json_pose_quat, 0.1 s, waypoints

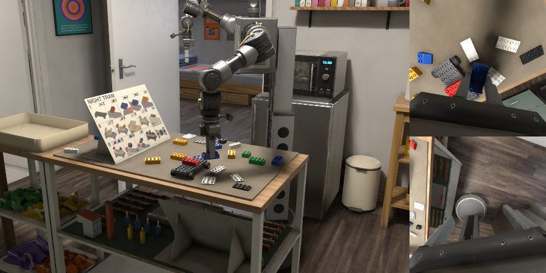R 404 -215 352, 0 0 -100, 0 -100 0, 110. L 301 728 101, 0 0 -100, -26 96 0, 31. Base. Camera 365 2262 637, -3 -96 -29, -100 3 0
{"right": {"position": [0.404, -0.215, 0.352], "rotation": [0.000, 1.000, -0.001, 0.000], "gripper": 0.110}, "left": {"position": [0.301, 0.728, 0.101], "rotation": [0.002, 0.133, -0.991, 0.001], "gripper": 0.031}, "base": [0.000, 0.000, 0.000]}

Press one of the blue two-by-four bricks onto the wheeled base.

{"right": {"position": [0.403, -0.216, 0.352]}, "left": {"position": [0.395, 0.732, 0.100], "rotation": [0.002, 0.438, -0.899, -0.001], "gripper": 0.021}, "base": [0.000, 0.000, 0.001]}
